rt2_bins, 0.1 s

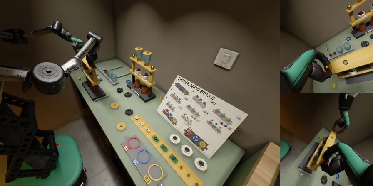R 519 -6 1050, 0 -1 -100, -1 100 -1, 23, tips 15 27 124, 24 64 126, 7 65 125, -10 40 66, -22 39 60. L 517 224 1051, 1 1 -100, -98 -21 -1, 23, tips 15 -27 124, 24 -65 125, 6 -67 125, -10 -40 66, -21 -39 59. Base. Camera 305 -808 1443, 48 61 -62, 80 -59 4

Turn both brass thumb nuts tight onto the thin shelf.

0 128 128 128 128 128 126 239 128 126 128 128 129 128 128 128 128 128 128 128 128 128 128 128 128 128 128 128 127 211 128 129 128 128 127 128 128 129 128 128 128 128 128 128 128 128 128 128
